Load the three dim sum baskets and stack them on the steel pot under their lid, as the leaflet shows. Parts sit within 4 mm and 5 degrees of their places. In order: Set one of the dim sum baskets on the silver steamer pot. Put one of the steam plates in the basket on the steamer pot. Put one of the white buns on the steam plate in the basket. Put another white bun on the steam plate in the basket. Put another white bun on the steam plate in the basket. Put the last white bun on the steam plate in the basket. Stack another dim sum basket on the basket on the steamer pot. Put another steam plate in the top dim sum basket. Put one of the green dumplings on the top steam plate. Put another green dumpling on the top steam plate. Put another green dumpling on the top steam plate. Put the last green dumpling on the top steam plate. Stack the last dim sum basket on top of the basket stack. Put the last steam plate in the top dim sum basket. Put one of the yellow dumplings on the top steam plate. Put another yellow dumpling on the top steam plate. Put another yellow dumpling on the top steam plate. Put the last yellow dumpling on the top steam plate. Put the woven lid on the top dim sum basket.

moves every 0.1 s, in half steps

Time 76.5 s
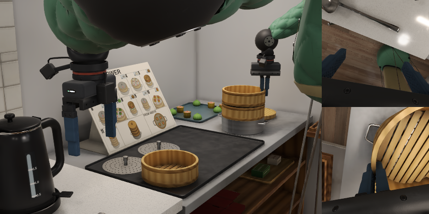C514 R601598671500600500401500513005e702467661 L465571449500600500546500589110e498495329

R500504496
hold
R502498497
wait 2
R501498498500500500517
hold
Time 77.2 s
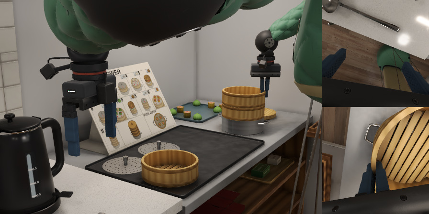C514 R601599671500600500401500513005e702468662 L465571449500600500545500589110e498495329

hold
hold
R502486497
R502464497e511494492
R496432495500502500500e522488485
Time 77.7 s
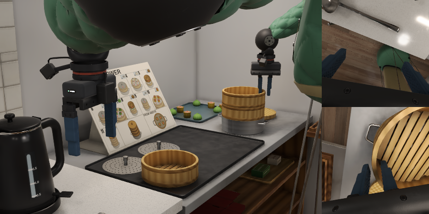C514 R601596671500600500401500513022e703467661 L465571449500600500546500589110e498495329

R489402491500504500500
R464408478500510500500
R429450458500518500500
R402492446500524500500
R391524444500528500500
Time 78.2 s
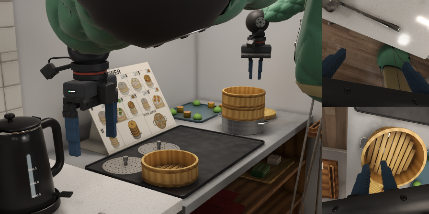C514 R587580663500600500403500526022e700470663 L466571449500600500545500589110e498495329

R394538443500528500510
R397540443500528500500
R401536443500528500500
R397538438500528500500
R399538439500526500500
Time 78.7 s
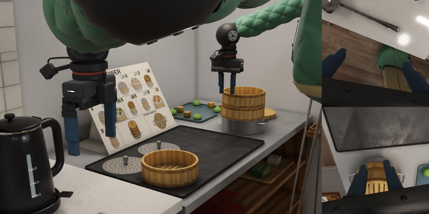C514 R558591648501600500414501551032e674494675 L465571449500600500546500589110e498495329

R396538440501528503500e379586520
R395538442501528503500e379580513
R396538444500526500500e379582504
R397540443500528500500e377582496
R395540442500528500500e376578488
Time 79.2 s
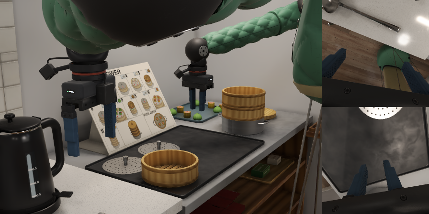C514 R529603632500600500430501571032e642516677 L465571449500600500546500589110e498495329

R397538443502528501500e379570483
R400538445501528503500e384570474
R405542445499526502500e389568468
R413548451500522500500
R437546465502516501500
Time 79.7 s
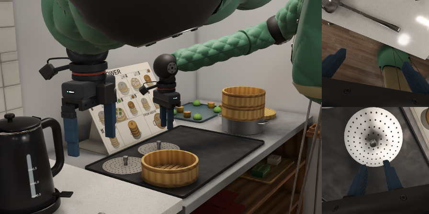C514 R501615617501600500450501586032e613534670 L465571449500600500546500589110e498495328

R466542479501510503500
R488528493
R500510500
R503500502500500500500
hold
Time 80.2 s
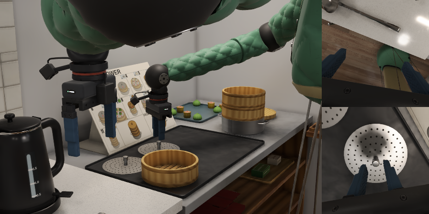C514 R496622614500600500454500589032e608539667 L465571449500600500546500589110e498495328

hold
hold
hold
R504498505
hold
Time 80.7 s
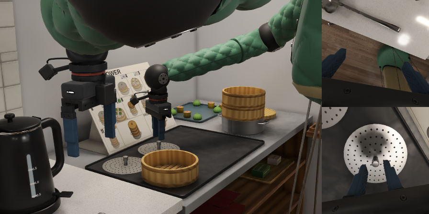C514 R496622615500600500454500589032e608538667 L465571449500600500545500589110e498495328

hold
hold
hold
R502510501
R503522499
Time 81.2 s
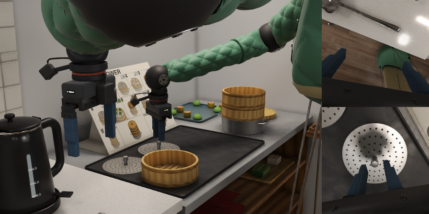C514 R496624615500600500454500589032e608539667 L465571449500600500546500589110e498495328

R503528499
R501528498
R501524498499500502500
R502516501
hold
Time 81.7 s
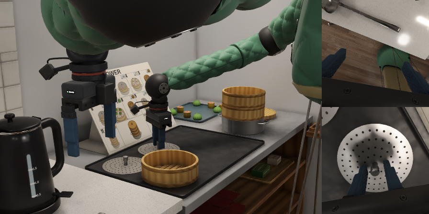C514 R496630615500600500454500589032e607542665 L465571449500600500546500589110e498495328

hold
R503498499500500500468
hold
hold
hold
hold
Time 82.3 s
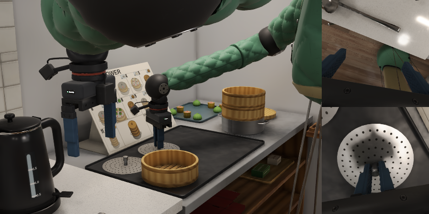C514 R496630614500600500454500589015e607542665 L465571449500600500546500589110e498495328

hold
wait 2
R505480503
R509460505
R522436514
R540418527500502500500
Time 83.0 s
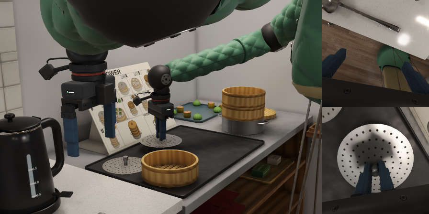C514 R498623616500600500454500589015e610539667 L465571449500600500546500589110e498495328

R560416540e553444532
R572422547500502500500
R577432554500502500500
R583440557498504499500
R586446559
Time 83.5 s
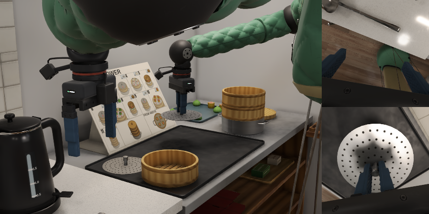C514 R519601631500600500457500590015e632522676 L465571449500600500546500589110e498495328

R588448560500502500500
R587452558500502500500
R588450560
R588450560500504500500
R591450559
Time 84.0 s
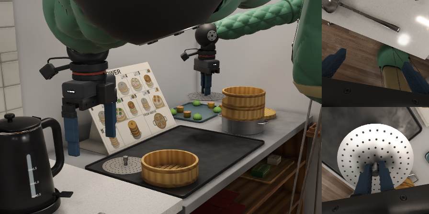C514 R543588647499600500459500591015e660504677 L465571449500600500546500589110e498495329

R587452558499502497500
R586452559499504497500
R586456559500504500500
R592460560
R592472560500502500500
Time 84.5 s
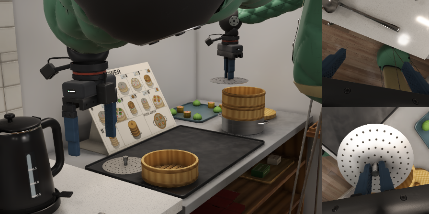C514 R567577664500600500461500592015e685483671 L465571449500600500546500589110e498495329

R592490560500504500500
R574522548
R550548533
R527550517
R508534507
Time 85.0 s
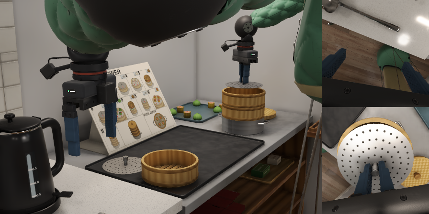C514 R581586674500600499462500593015e694474666 L465571449500600500545500589110e498495329

R501516498
hold
hold
hold
hold
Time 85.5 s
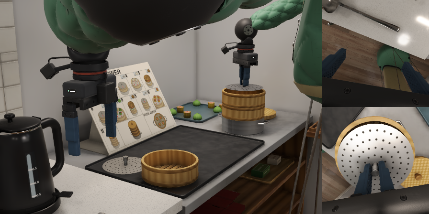C514 R582587674500600499462500593015e694474667 L466570449500600500546500589110e498495329

R501496498
R499496497
hold
R500496496
hold
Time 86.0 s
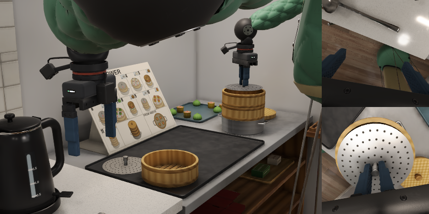C514 R581587674500600499462500593015e694474667 L465571449500600500546500589110e498495329

hold
hold
R501510498
R501524498
R501538498
R501546498
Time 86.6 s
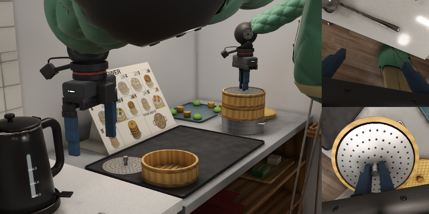C514 R581593674500600499462500593015e692477668 L465571449500600500546500589110e498495329

R502544497
R502534497
R502522497
R501512498503502499500
R503504499
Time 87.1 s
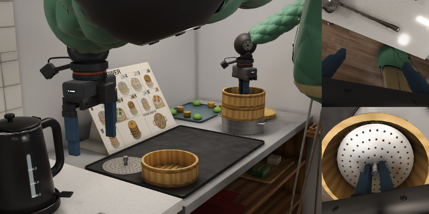C514 R581602674500600500463500593015e689481669 L465571449500600500546500589110e498495329

R502498497500500500500
hold
R501496498
R501498498500500500513
hold
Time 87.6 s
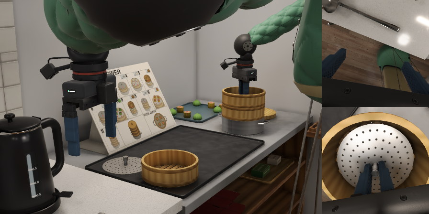C514 R581602674500600500463500593015e689481669 L465571449500600500546500589110e498495329

hold
hold
R501492498
R501472498
R501444498
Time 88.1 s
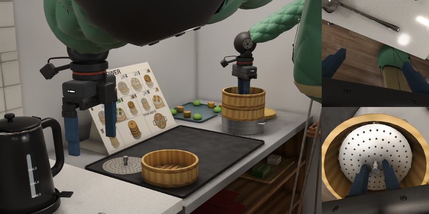C514 R581599674500600500463500593028e690480669 L465571449500600500546500589110e498495329

R500408500e524478490
R494388503500502500500
R463408530500506500500
R433454554500512500500
R410506571500516500500
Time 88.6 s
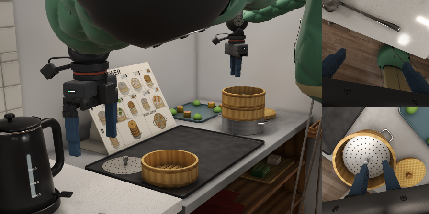C514 R571579682500600500469500595028e690478668 L466570449500600500545500589110e498495329

R404542577500516500518
R410558576500516500500
R410558576500518500500
R412556572503518499500e393576523
R413554571504516500500e389570518
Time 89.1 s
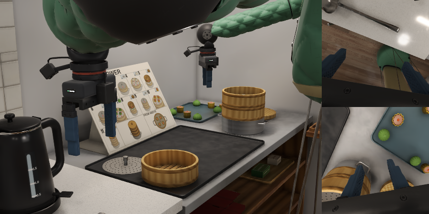C514 R545595704501600499485501599046e666498677 L465571450500600500546500589110e498495329

R412554572502516501500e383570513
R412556572502516501500
R408558575502516501500
R411558574503516499500
R416562568503516499500
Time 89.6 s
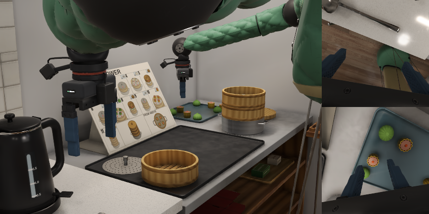C514 R520611725501600499500501600046e635516677 L465571449500600500545500589110e498495329

R428564559503514502500e374556480
R456554537503508502500e405538482
R481540517
R497522505
hold
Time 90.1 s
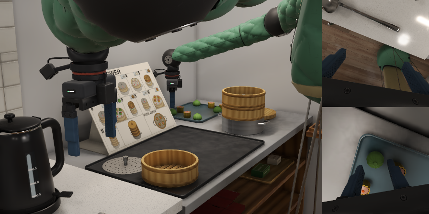C514 R511623732500600499505501600046e617524674 L465571449500600500546500589110e498494328

hold
hold
hold
R499498497
R501504498
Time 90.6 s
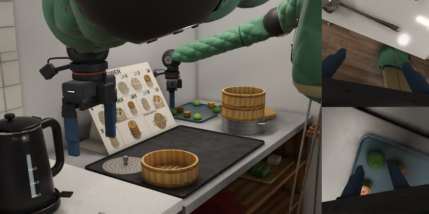C514 R511623732500600500505500600046e616525674 L465571449500600500545500589110e498495328

R502516497
R504526497
R503530499
R502526501
R501520498
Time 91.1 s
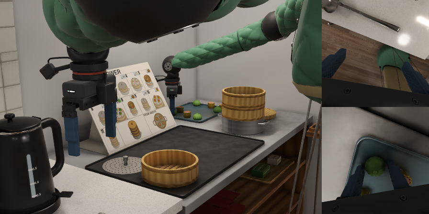C514 R511631732500600500505500600046e614528672 L465571449500600500546500589110e498494328

R502510497
hold
R503496499
hold
R501496498500502500497
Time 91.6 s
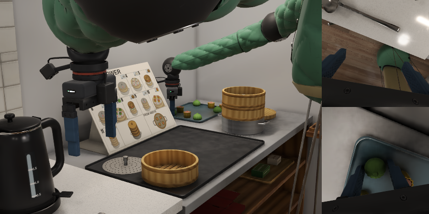C514 R511632732500600500505500600046e613529672 L465571449500600500546500589110e498494328

R501496498500502500496
hold
R501496498500500500497
hold
R502496497502500501497
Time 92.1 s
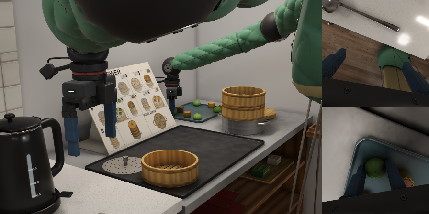C514 R511632732500600500506500600038e613529672 L465571449500600500546500589110e498494328

hold
R503496499
R503496499500500500497
hold
hold
R501498498500500500497
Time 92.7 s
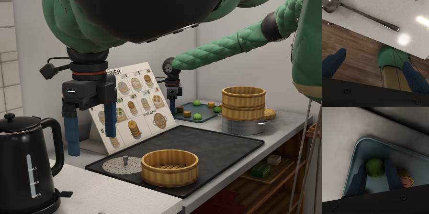C514 R511632732500600500506500600034e614529672 L465571449500600500546500589110e498494328

hold
R505486496
R510466490
R525444475500500500497
R546424455500498500496
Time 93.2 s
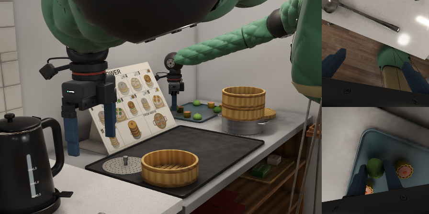C514 R515624728500600500506500600031e620526674 L465571449500600500546500589110e498494328

R564416437500498500508e589448522
R574418429498498499508e589442517
R577422424
R574430424
R575434423
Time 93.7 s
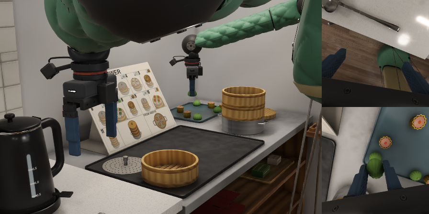C514 R534603709500600501504499600031e648510678 L466571449500600500545500589110e498495328

R578432422
R579432420498498499500
R581430419
R581436419
R582442418498498499500
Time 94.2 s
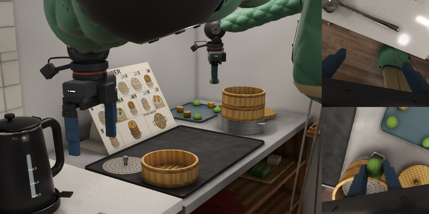C514 R556586688500600501503499600031e673493675 L466570449500600500546500589110e498495329

R580464418
R575494423
R555518442
R531532469
R510530490
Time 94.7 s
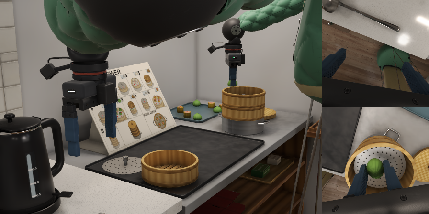C514 R570588673501600500503500600031e686483671 L465571449500600500545500589110e498495329

R504514497
hold
hold
hold
hold
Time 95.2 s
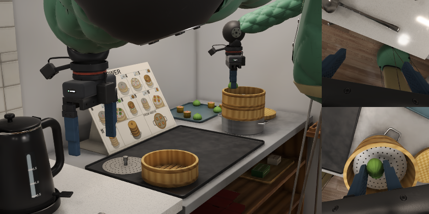C514 R570589673501600500503500600031e686483671 L465571449500600500546500589110e498495329

hold
hold
hold
R499500497501500503500
R499504497
